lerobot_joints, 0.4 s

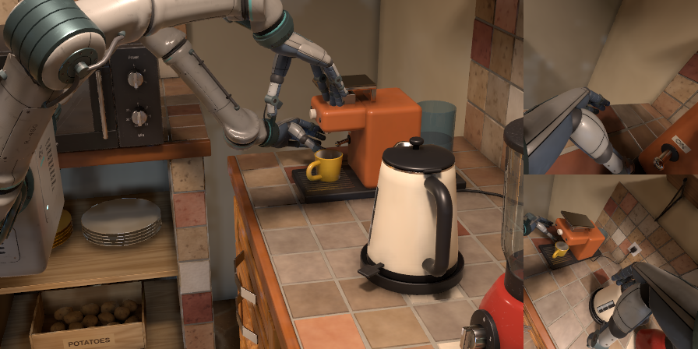R joints 152 20 50 89 -33 -62 45, 557 1 302, 0 0 -100, 92 39 0, 93, tips 15 -10 122, 21 103 119, 4 105 123, -13 105 119, -28 101 98. L joints 131 35 1 97 -1 51 30, 683 431 60, 89 -18 -43, -20 -98 0, 93, tips 15 10 122, 21 -104 119, 4 -105 123, -13 -106 119, -28 -102 98. Torso joints 805. Camera 352 -1135 681, 11 91 -40, 99 -13 -3
{"right_j1.pos": 152.4, "right_j2.pos": 19.8, "right_j3.pos": 49.5, "right_j4.pos": 89.4, "right_j5.pos": -33.5, "right_j6.pos": -61.5, "right_j7.pos": 45.1, "right_grip.pos": 100, "right_thumb_x.pos": 14.8, "right_thumb_y.pos": -9.7, "right_thumb_z.pos": 122.0, "right_index_x.pos": 21.3, "right_index_y.pos": 103.4, "right_index_z.pos": 119.1, "right_middle_x.pos": 3.9, "right_middle_y.pos": 105.1, "right_middle_z.pos": 122.9, "right_ring_x.pos": -12.6, "right_ring_y.pos": 105.4, "right_ring_z.pos": 119.5, "right_little_x.pos": -28.4, "right_little_y.pos": 101.5, "right_little_z.pos": 98.4, "left_j1.pos": 131.4, "left_j2.pos": 35.2, "left_j3.pos": 1.0, "left_j4.pos": 97.0, "left_j5.pos": -0.8, "left_j6.pos": 50.9, "left_j7.pos": 30.0, "left_grip.pos": 100, "left_thumb_x.pos": 14.9, "left_thumb_y.pos": 10.0, "left_thumb_z.pos": 121.6, "left_index_x.pos": 21.2, "left_index_y.pos": -103.8, "left_index_z.pos": 118.9, "left_middle_x.pos": 4.0, "left_middle_y.pos": -105.3, "left_middle_z.pos": 122.6, "left_ring_x.pos": -12.9, "left_ring_y.pos": -105.6, "left_ring_z.pos": 119.1, "left_little_x.pos": -28.0, "left_little_y.pos": -102.0, "left_little_z.pos": 98.1, "t1.pos": 805.3}

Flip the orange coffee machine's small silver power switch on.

{"right_j1.pos": 152.4, "right_j2.pos": 19.7, "right_j3.pos": 49.6, "right_j4.pos": 89.4, "right_j5.pos": -33.4, "right_j6.pos": -61.6, "right_j7.pos": 45.2, "right_grip.pos": 100, "right_thumb_x.pos": 14.8, "right_thumb_y.pos": -9.7, "right_thumb_z.pos": 122.0, "right_index_x.pos": 21.3, "right_index_y.pos": 103.4, "right_index_z.pos": 119.1, "right_middle_x.pos": 3.9, "right_middle_y.pos": 105.1, "right_middle_z.pos": 122.9, "right_ring_x.pos": -12.6, "right_ring_y.pos": 105.3, "right_ring_z.pos": 119.5, "right_little_x.pos": -28.4, "right_little_y.pos": 101.5, "right_little_z.pos": 98.4, "left_j1.pos": 126.6, "left_j2.pos": 31.5, "left_j3.pos": 4.8, "left_j4.pos": 90.3, "left_j5.pos": 5.0, "left_j6.pos": 48.7, "left_j7.pos": 28.5, "left_grip.pos": 100, "left_thumb_x.pos": 14.9, "left_thumb_y.pos": 10.2, "left_thumb_z.pos": 121.5, "left_index_x.pos": 21.1, "left_index_y.pos": -103.8, "left_index_z.pos": 119.2, "left_middle_x.pos": 4.1, "left_middle_y.pos": -104.7, "left_middle_z.pos": 122.7, "left_ring_x.pos": -12.9, "left_ring_y.pos": -105.6, "left_ring_z.pos": 119.1, "left_little_x.pos": -27.8, "left_little_y.pos": -101.5, "left_little_z.pos": 98.3, "t1.pos": 805.4}
